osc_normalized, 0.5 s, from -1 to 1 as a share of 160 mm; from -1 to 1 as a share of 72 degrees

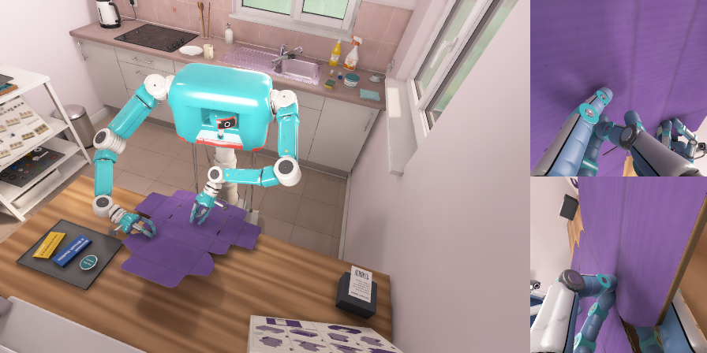R 552 -174 911, 26 90 -36, -36 -26 -90, 5, tips 0 -10 119, 8 0 121, 0 8 121, -12 0 122. L 446 -26 905, 61 -32 -72, 74 55 38, 0, tips 0 -20 112, 18 0 130, 0 -24 130, -18 0 131. Base. Camera 1042 236 1840, -69 0 -72, -10 99 10

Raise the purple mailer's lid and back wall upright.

[0.000, 0.000, 0.000, 0.000, 0.000, 0.000, 1.00, 0.000, 0.000, 0.000, 0.000, 0.000, 0.000, 0.000, 0.000, 0.000, -0.004, -0.013, 0.006, -0.023, 0.010, -0.179, 0.000, 0.000, 0.000, 1.00, 0.000, 0.000, 0.000, 0.000, 0.000, 0.000, 0.000, 0.006, 0.000, 0.000, 0.000, 0.000, 0.000, 0.000, 0.000]
